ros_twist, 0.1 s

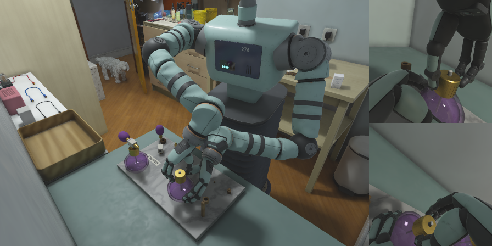R 553 55 99, -2 -2 -100, 86 -50 -1, 35, tips 12 15 104, 18 64 105, 3 62 105. L 552 63 48, 65 -54 -53, -64 -77 1, 78, tips 13 13 102, 18 -77 106, 4 -78 106. Base. Camera 897 349 591, -65 -51 -57, -59 81 -4

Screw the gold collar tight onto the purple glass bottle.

right_twist: {linear: {x: -0.005, y: -0.001, z: 0.000}, angular: {x: 0.07, y: 0.04, z: 1.90}}
right_gripper: {position: 0.039}
right_thumb: {thumb_x: 0.000, thumb_y: 0.000, thumb_z: 0.000}
right_index: {index_x: 0.000, index_y: 0.000, index_z: 0.000}
right_middle: {middle_x: 0.000, middle_y: 0.000, middle_z: 0.000}
left_twist: {linear: {x: 0.000, y: 0.000, z: 0.000}, angular: {x: 0.00, y: 0.00, z: 0.00}}
left_gripper: {position: 0.062}
left_thumb: {thumb_x: 0.000, thumb_y: 0.000, thumb_z: 0.000}
left_index: {index_x: 0.000, index_y: 0.000, index_z: 0.000}
left_middle: {middle_x: 0.000, middle_y: 0.000, middle_z: 0.000}
cmd_vel: {linear: {x: 0.000, y: 0.000}, angular: {z: 0.00}}
